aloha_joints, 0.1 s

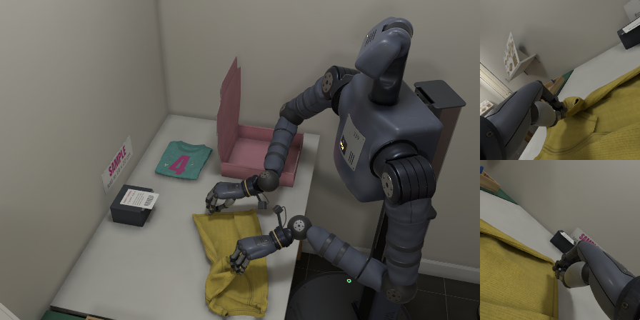R joints 17 44 -65 112 -37 -67 93, 492 -190 40, 51 -7 -86, 85 -11 52, 0, tips 13 44 123, 23 51 126, 2 51 126, -13 51 122, -28 53 109. L joints -5 14 -43 115 -50 -61 61, 462 79 75, 51 6 -86, -85 -9 -51, 0, tips 13 -42 124, 21 -48 125, 6 -49 125, -13 -47 121, -27 -49 110. Torso joints 728. Base. Camera 639 1026 1264, -15 -76 -63, -98 19 0
[-0.093, 0.242, -0.744, 2.012, -0.867, -1.063, 1.073, 0.00, 0.013, -0.042, 0.124, 0.021, -0.048, 0.125, 0.006, -0.049, 0.125, -0.013, -0.047, 0.121, -0.027, -0.049, 0.110, 0.295, 0.762, -1.142, 1.947, -0.652, -1.170, 1.618, 0.00, 0.013, 0.044, 0.123, 0.023, 0.051, 0.126, 0.002, 0.051, 0.126, -0.013, 0.051, 0.122, -0.028, 0.053, 0.109, 0.728, 0.000, 0.000, 0.000]

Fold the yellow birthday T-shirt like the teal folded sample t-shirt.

[-0.160, 0.227, -0.756, 1.963, -1.032, -1.038, 1.197, 0.00, 0.021, -0.083, 0.099, 0.019, -0.026, 0.113, 0.005, -0.037, 0.119, -0.013, -0.047, 0.121, -0.027, -0.049, 0.110, 0.266, 0.754, -1.151, 1.924, -0.744, -1.165, 1.675, 0.00, 0.014, 0.045, 0.122, 0.023, 0.050, 0.125, 0.003, 0.050, 0.125, -0.013, 0.051, 0.122, -0.028, 0.053, 0.109, 0.727, 0.000, 0.000, 0.000]
